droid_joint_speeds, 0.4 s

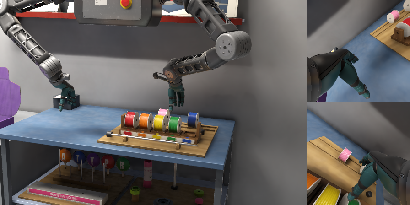R joints -35 47 -38 130 -29 -56 70, 222 -191 139, 0 -1 -100, 100 1 0, 96, tips 15 -12 123, 21 106 124, 4 106 126, -13 106 122. L joints -49 71 -57 127 -65 -63 118, 31 272 134, 1 0 -100, -100 0 -1, 96, tips 15 12 123, 21 -106 124, 4 -106 125, -13 -107 122. Torso joints 593. Base. Camera -1411 -597 544, 93 29 -23, 30 -95 3

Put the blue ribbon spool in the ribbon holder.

[0.45, 0.15, 0.18, -0.29, 0.68, 0.21, -0.21, 0.00, 0.000, 0.000, 0.000, 0.000, 0.000, 0.000, 0.000, 0.000, 0.000, 0.000, 0.000, 0.000, 0.00, 0.00, 0.00, 0.00, 0.00, 0.00, 0.00, 0.00, 0.000, 0.000, 0.000, 0.000, 0.000, 0.000, 0.000, 0.000, 0.000, 0.000, 0.000, 0.000, 0.001, 0.000, 0.000, 0.000]
